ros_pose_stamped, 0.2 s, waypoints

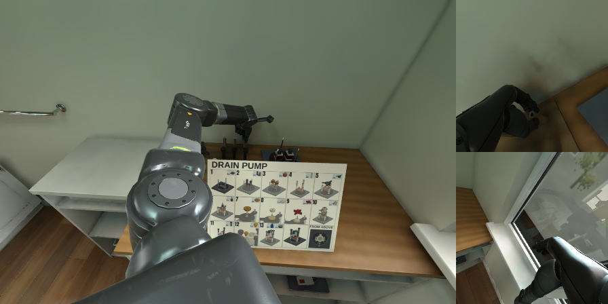R 442 -211 1308, 0 0 -100, 100 0 0, 96, tips 15 -12 123, 21 106 124, 4 106 125, -13 107 122, -28 104 102. L 428 726 919, 0 0 -100, -39 -92 0, 7, tips 14 -35 124, 24 -57 126, 7 -57 124, -10 -40 64, -21 -39 58. Base. Head 65 41. Camera 27 79 1485, 32 69 -65, 91 -42 0
right_pose: {position: {x: 0.4424, y: -0.2106, z: 1.3081}, orientation: {x: 0.707, y: 0.707, z: -0.001, w: 0.000}}
right_gripper: {position: 0.0960}
right_thumb: {thumb_x: 0.0150, thumb_y: -0.0120, thumb_z: 0.1231}
right_index: {index_x: 0.0211, index_y: 0.1056, index_z: 0.1242}
right_middle: {middle_x: 0.0039, middle_y: 0.1063, middle_z: 0.1253}
right_ring: {ring_x: -0.0125, ring_y: 0.1067, ring_z: 0.1216}
right_little: {little_x: -0.0281, little_y: 0.1044, little_z: 0.1022}
left_pose: {position: {x: 0.4278, y: 0.7261, z: 0.9186}, orientation: {x: 0.980, y: -0.197, z: 0.000, w: 0.001}}
left_gripper: {position: 0.0068}
left_thumb: {thumb_x: 0.0144, thumb_y: -0.0349, thumb_z: 0.1239}
left_index: {index_x: 0.0243, index_y: -0.0567, index_z: 0.1255}
left_middle: {middle_x: 0.0066, middle_y: -0.0567, middle_z: 0.1245}
left_ring: {ring_x: -0.0098, ring_y: -0.0402, ring_z: 0.0645}
left_little: {little_x: -0.0211, little_y: -0.0391, little_z: 0.0578}
base: {forward: 0.0000, left: 0.0000, turn_left: 0.000}
head: {pan: 1.136, tilt: 0.712}

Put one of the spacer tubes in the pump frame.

right_pose: {position: {x: 0.4422, y: -0.2107, z: 1.3081}, orientation: {x: 0.707, y: 0.707, z: 0.000, w: 0.001}}
left_pose: {position: {x: 0.4280, y: 0.7260, z: 0.9187}, orientation: {x: 0.980, y: -0.197, z: -0.001, w: 0.001}}
left_gripper: {position: 0.0000}
left_thumb: {thumb_x: 0.0161, thumb_y: -0.0483, thumb_z: 0.1196}
left_index: {index_x: 0.0228, index_y: -0.0493, index_z: 0.1229}
left_middle: {middle_x: 0.0056, middle_y: -0.0512, middle_z: 0.1225}
left_ring: {ring_x: -0.0098, ring_y: -0.0401, ring_z: 0.0616}
left_little: {little_x: -0.0202, little_y: -0.0391, little_z: 0.0555}
base: {forward: 0.0000, left: 0.0001, turn_left: 0.000}
